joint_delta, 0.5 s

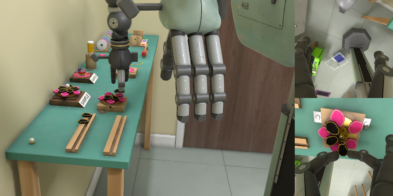R joints 105 69 -127 122 -69 -6 -122, 382 -358 59, -4 0 -100, -12 -99 1, 15, tips 0 -18 129, 23 87 141, 0 14 131, -23 94 137. L joints -21 137 34 131 -62 34 -108, 404 268 311, 0 0 -100, 0 -100 0, 126, tips 0 76 145, 23 -74 147, 0 -74 147, -23 -74 147. Torso joints 797. Base. Camera 570 704 488, -24 -89 -39, -97 24 4

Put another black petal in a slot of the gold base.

R493499498498507492484485t500503499i500502498m500495498r500502499 B500500500
